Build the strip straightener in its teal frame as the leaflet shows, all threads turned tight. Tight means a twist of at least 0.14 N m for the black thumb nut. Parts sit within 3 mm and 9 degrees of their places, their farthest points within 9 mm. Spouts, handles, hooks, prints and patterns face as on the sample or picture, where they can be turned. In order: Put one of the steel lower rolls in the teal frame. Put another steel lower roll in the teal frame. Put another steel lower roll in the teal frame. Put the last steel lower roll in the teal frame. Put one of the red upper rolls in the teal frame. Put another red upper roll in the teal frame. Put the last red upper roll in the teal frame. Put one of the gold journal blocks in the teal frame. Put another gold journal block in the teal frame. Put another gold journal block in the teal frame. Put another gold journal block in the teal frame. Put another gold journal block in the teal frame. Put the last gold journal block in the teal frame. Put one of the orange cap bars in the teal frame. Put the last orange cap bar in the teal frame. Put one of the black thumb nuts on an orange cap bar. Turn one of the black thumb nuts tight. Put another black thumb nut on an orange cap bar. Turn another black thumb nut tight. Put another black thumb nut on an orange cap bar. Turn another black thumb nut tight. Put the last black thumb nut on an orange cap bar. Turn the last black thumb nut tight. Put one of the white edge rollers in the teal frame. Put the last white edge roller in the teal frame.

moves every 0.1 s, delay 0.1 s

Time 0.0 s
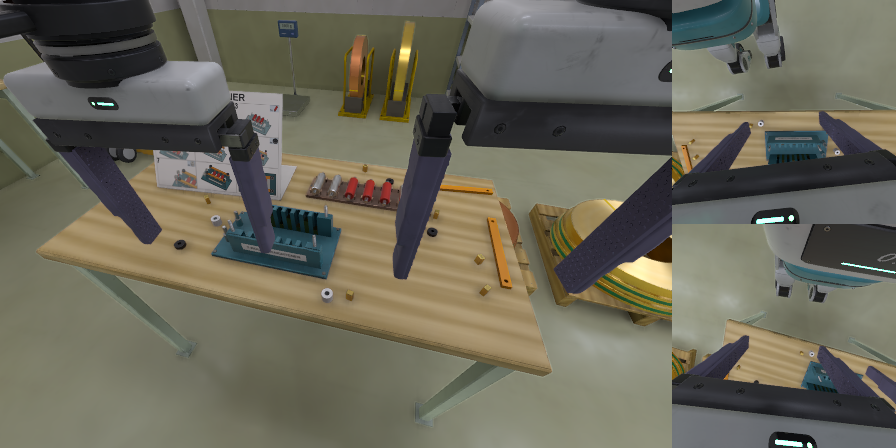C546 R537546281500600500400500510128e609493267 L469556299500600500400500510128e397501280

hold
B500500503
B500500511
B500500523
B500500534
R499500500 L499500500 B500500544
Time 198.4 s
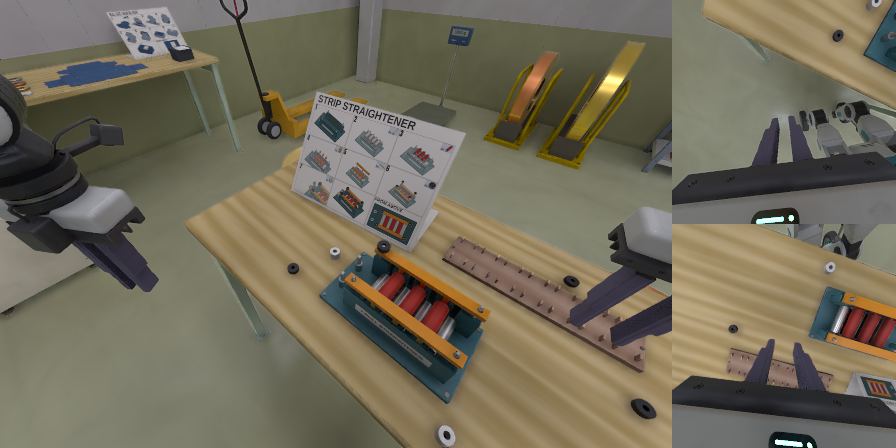C546 R594587286499600500416499555035e635503225 L430587303500600500599500483018e372529257

B498500453
B498500462
R500500501 B499500471
R499500501 L499500499 B499500480
R499500501500499500500 B499500490
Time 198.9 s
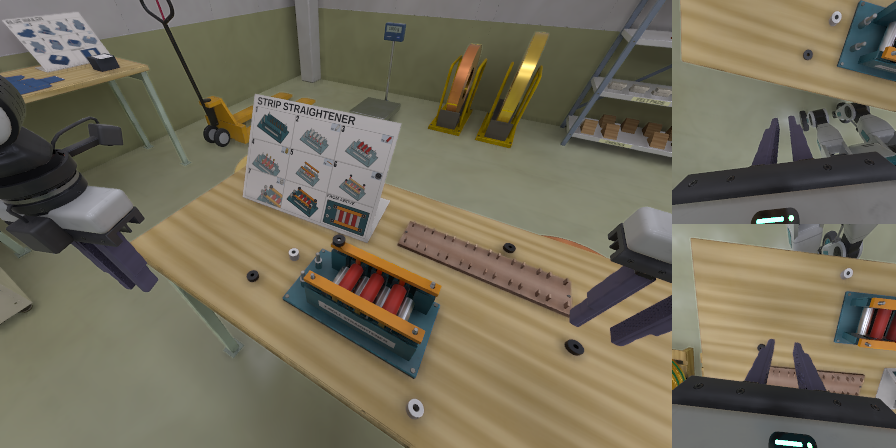C546 R594587286499600500416499555035e635503225 L430587303500600500599500484018e372529257

hold
hold
L500500500
hold
hold
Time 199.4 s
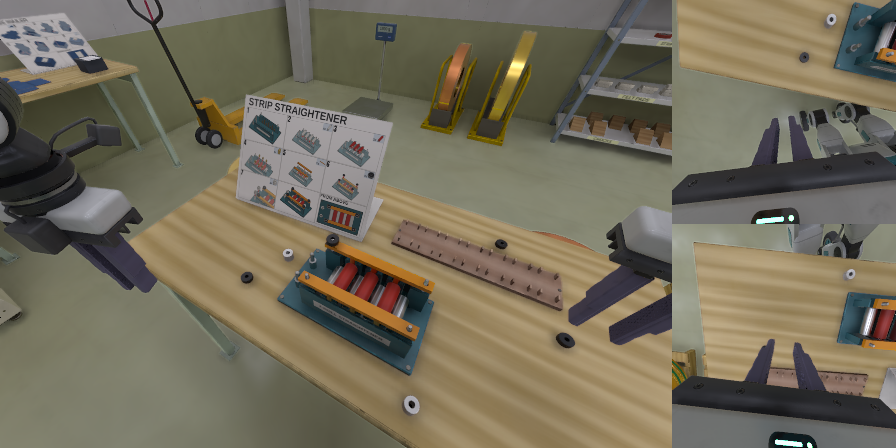C546 R594587287499600500416499554035e635503226 L430587303500600500599500484018e372530256

L503503503500497500521
L507507508500492500500
L515517518500481500500
L523527528500471500500
L528534533500466500500
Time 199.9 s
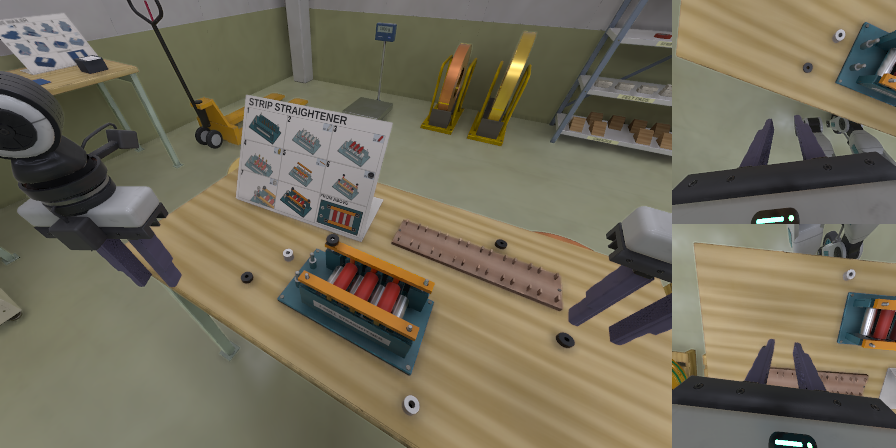C546 R594587287499600500416499554035e635503226 L435592309500600500600500504039e374529261

L530538534500464500500
L530539534501464500500e527504539
L529539533501465500500e529506536
L524537528501470500500e526510529
L518532521501478500500
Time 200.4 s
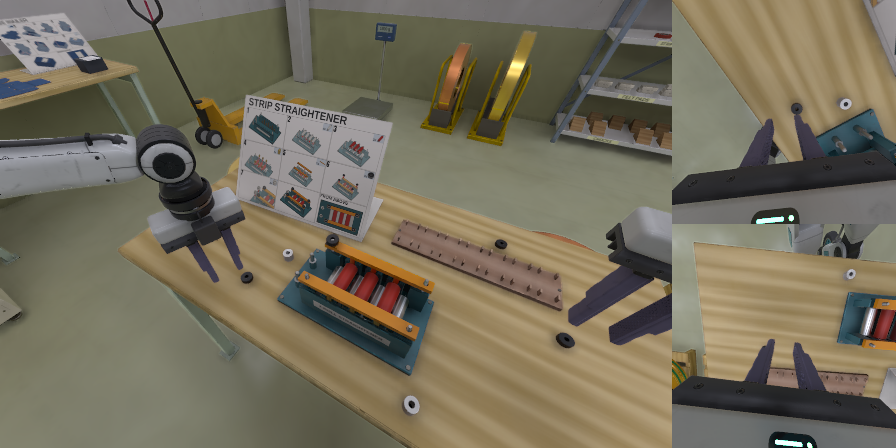C546 R594587287499600500416499554035e635503226 L451613327500600499576501565039e389530284

L510520512501488500500
L503510505
L500504502501499500500
hold
hold
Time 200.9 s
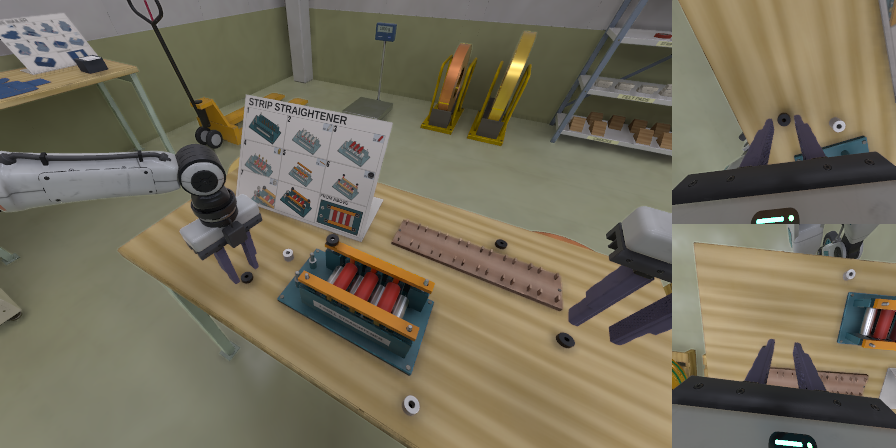C546 R594587287499600500416499554035e635503226 L454621331499600500565501576039e395535290

hold
L500500500
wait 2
L500504500
L500508500
L500512500
L500513500
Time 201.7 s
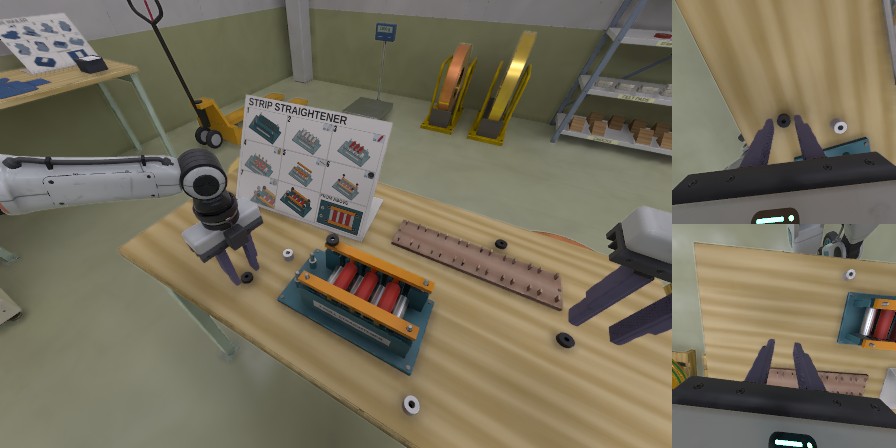C546 R594587287499600500416499554035e635503226 L454623331500600500565500576039e395535290

L500510501
L500506500
L500503500
L500501500
hold
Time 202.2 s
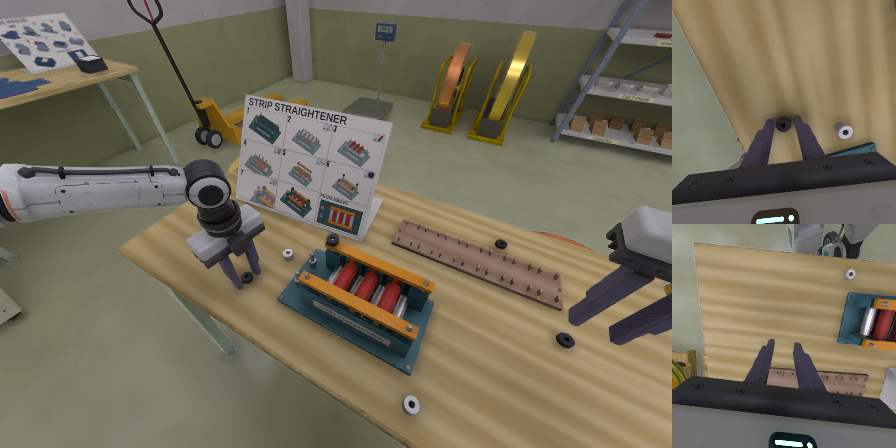C546 R594587287499600500416499554035e635503226 L454628331500600500565500576039e396538291

L500500500500500500461
hold
hold
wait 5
L500497500
L501491500500499500500
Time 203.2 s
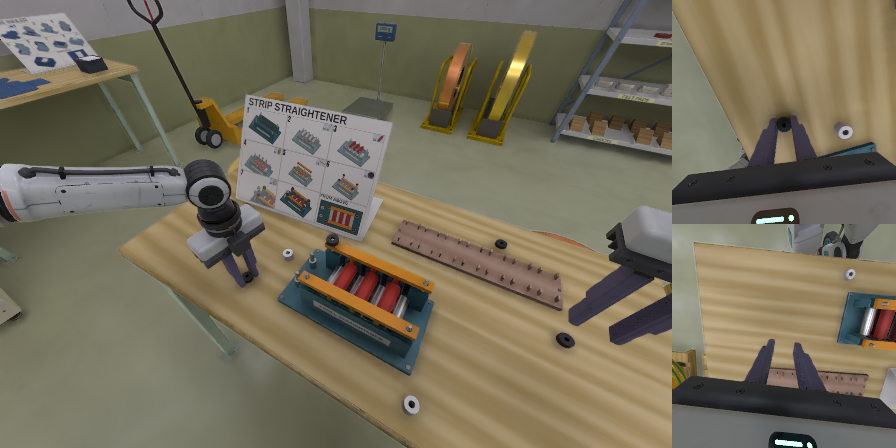C546 R594587287499600500416499554035e635503226 L454628331500600500565500576025e396538291

L504479498500497500500
L510468496500492500500e500485500
L522462491500482500500e507481505
L534460487499473500500e516481511
L541462484499468500500e522482514
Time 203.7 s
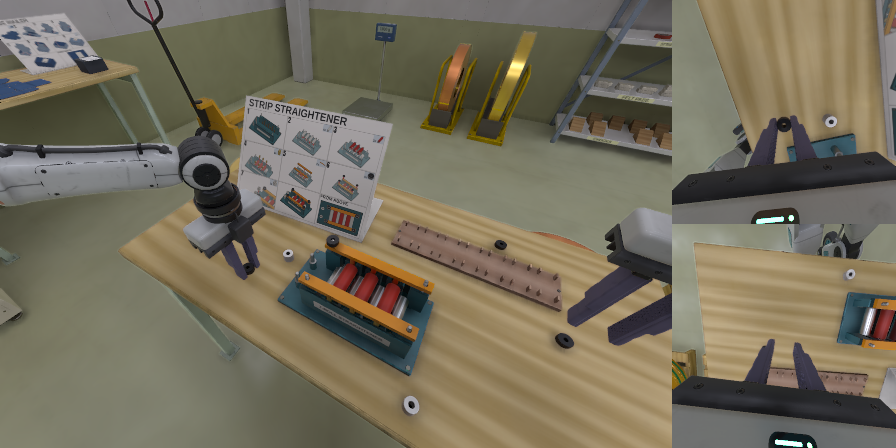C546 R594587287499600500416499554035e635503226 L460615329500600501552500585025e397532291

L545465482500464500500e528481516
L546473482500462500500e531483516
L545481482499463500500
L538490485499469499500
L528498489500477499500
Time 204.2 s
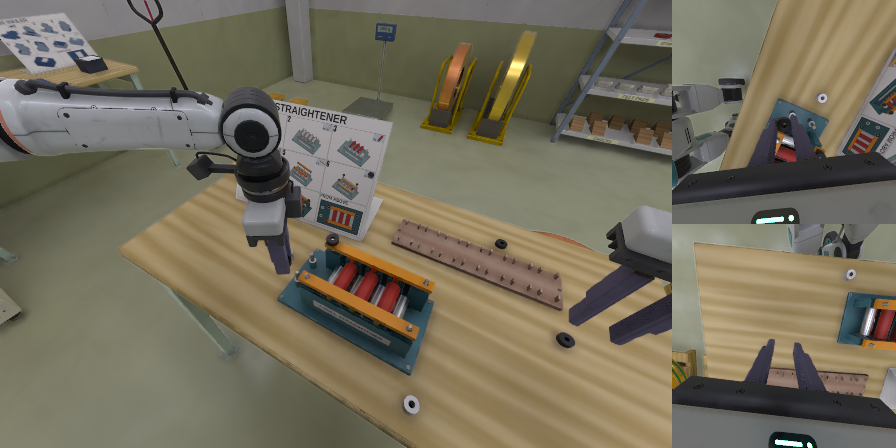C546 R594587287499600500416499554035e635503226 L484598320499600500488500599025e412522300

L516503494500487499500
L506504498500495499500
L501504500
hold
L500501500
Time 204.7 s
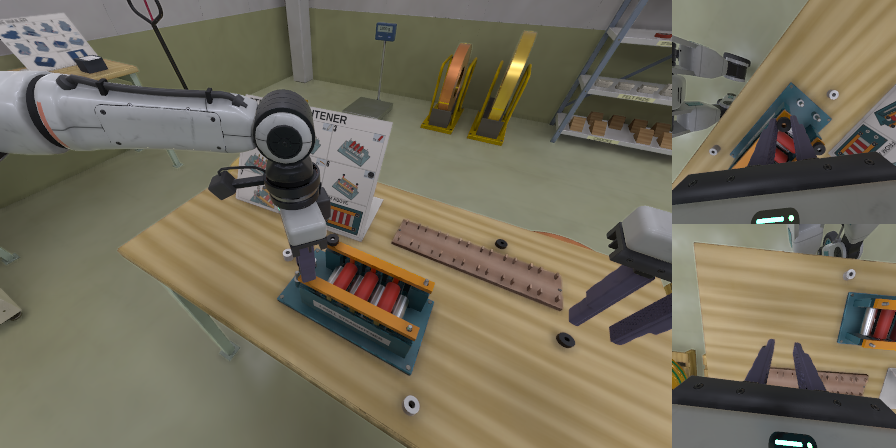C546 R594587287499600500416499554035e635503226 L492598317500600500466500594025e419522302

L500501500
hold
hold
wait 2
L499501500500500501500
L499502499
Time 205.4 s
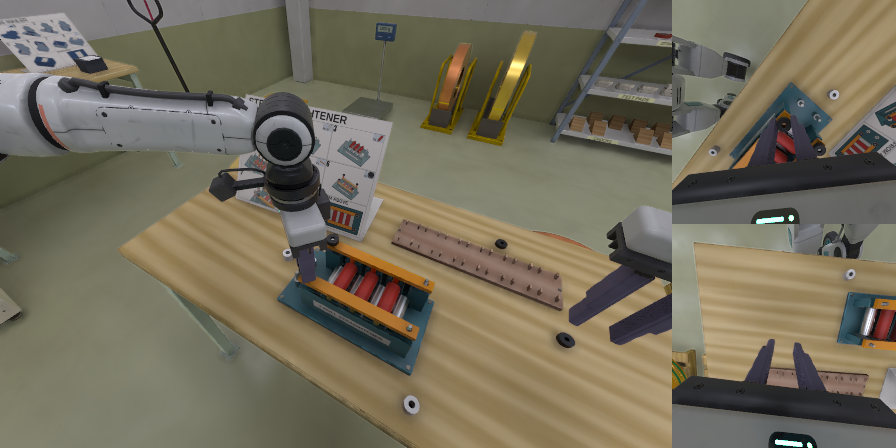C546 R594587287499600500416499554035e635503226 L492599317500600500466500594025e418522302

L500503500
L500503500
L500504500
L500504500
L500504500
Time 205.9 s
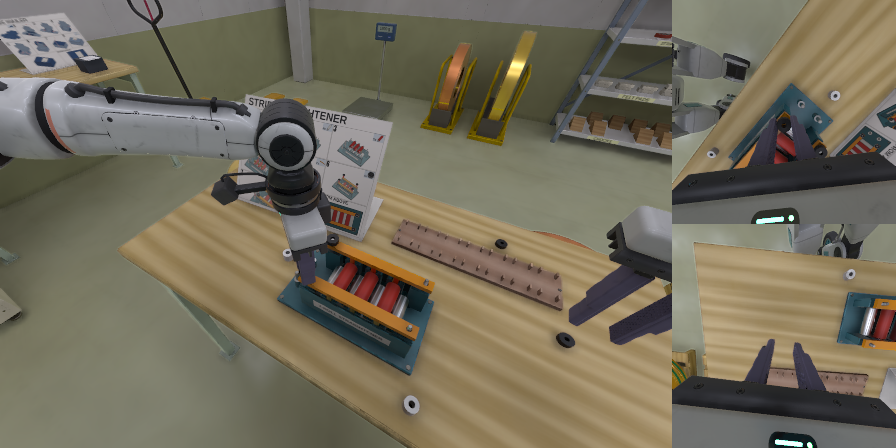C546 R594587287499600500416499554035e635503226 L492600317500600500466500594025e419523303

L500503500
hold
hold
hold
L500502500500517500500
L500502500500536500500e499501500
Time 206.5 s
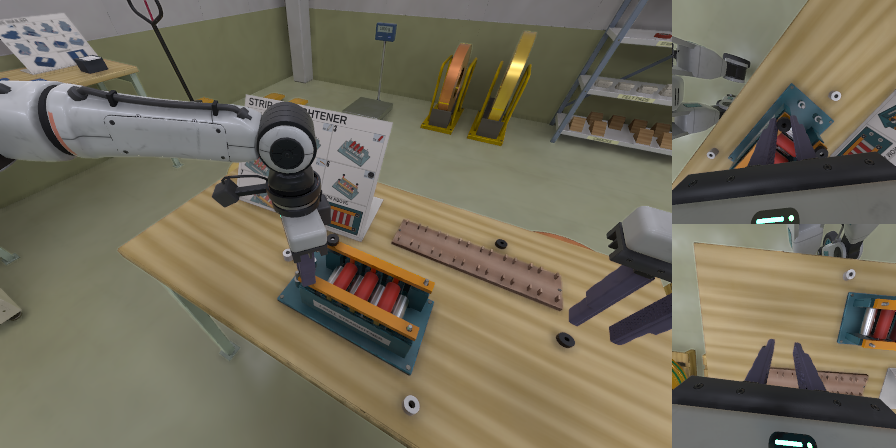C546 R594587287499600500416499554035e635503226 L492601317500600500467500594025e419523303

L500502500500546500500
L500502500500551500500
L500502500500553500500e498503500
L500502500500552500500
L500502500500547500500
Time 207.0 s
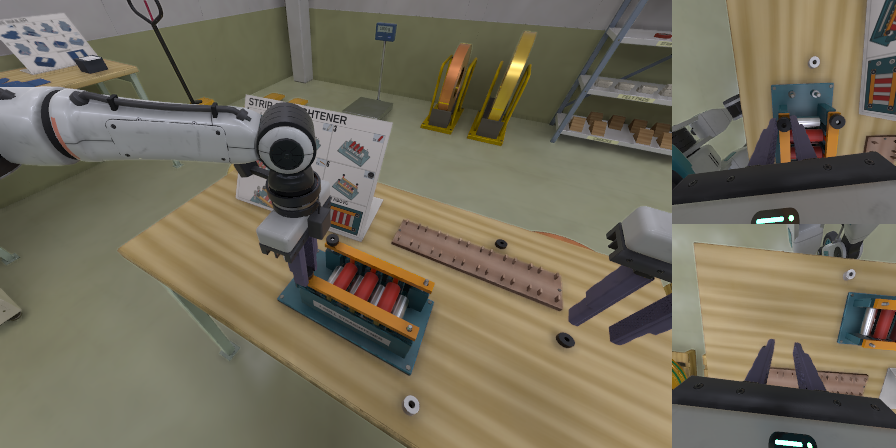C546 R594587287499600500416499554035e635503226 L492601317500600500539500592025e419525303

L500502500500538500510
L500502500500522500505
L500502500500508500500
hold
hold
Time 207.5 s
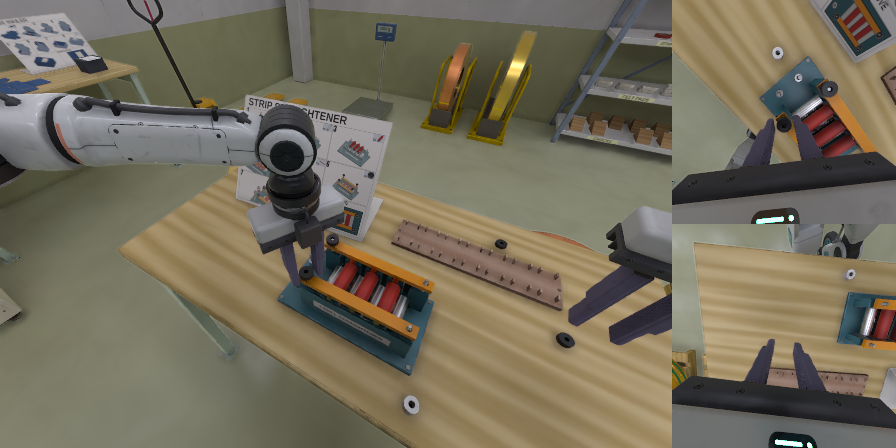C546 R594587287499600500416499554035e635503226 L492602317500600500587500549035e418526303

hold
hold
hold
L499500501
L497500505
L495500508e499497499
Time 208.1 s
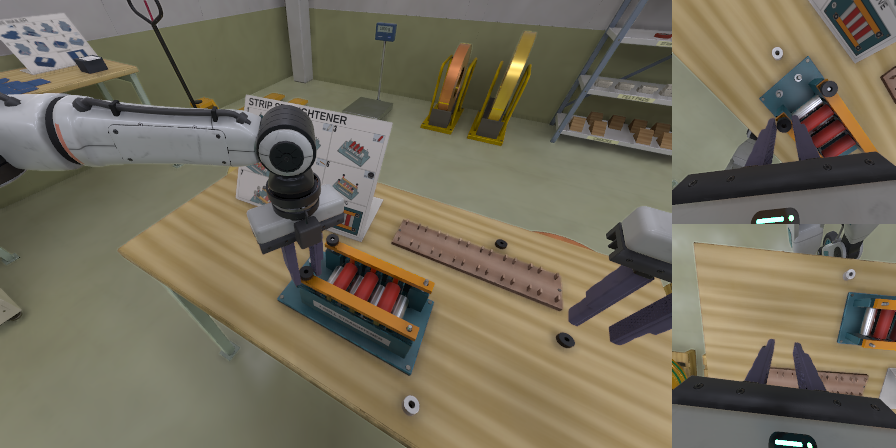C546 R594587287499600500416499554035e635503226 L492602317500600500587500549030e418527303

L495500502
L497500493500499500500
L504500485500498500500
L509500481499498501500
L509500488499498501500
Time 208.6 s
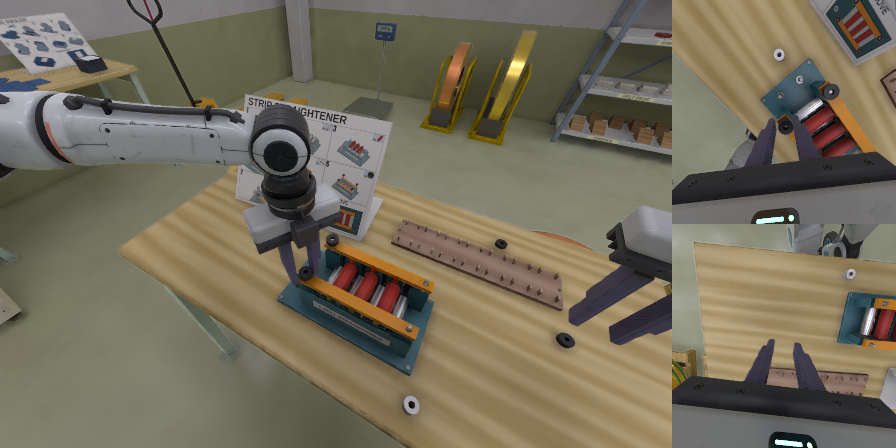C546 R594587287499600500416499554035e635503225 L491602316500600501586499550030e417526302

L508500499
L502500511500498500500
L495500518
L490500519500498499500
L490500513
